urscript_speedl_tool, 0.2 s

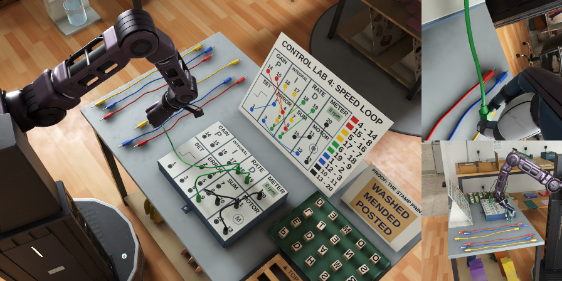R -154 1112 773, -14 88 46, -77 20 -61, 2, tips 13 30 104, 13 51 105, 5 37 55, -8 35 49, -18 34 44. Base. Camera 1170, 1 85 53, 100 -1 0

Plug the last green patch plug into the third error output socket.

speedl(in_tool([0.043, 0.003, -0.179, -0.13, 0.79, -0.11]), a=5)
rq_move(255)
set_thumb([0.000, 0.000, 0.000])
set_index([0.005, -0.008, 0.000])
set_middle([0.000, 0.000, 0.000])
set_ring([0.000, 0.000, 0.000])
set_little([-0.001, 0.000, 0.006])
set_base([0.000, 0.000, 0.00])
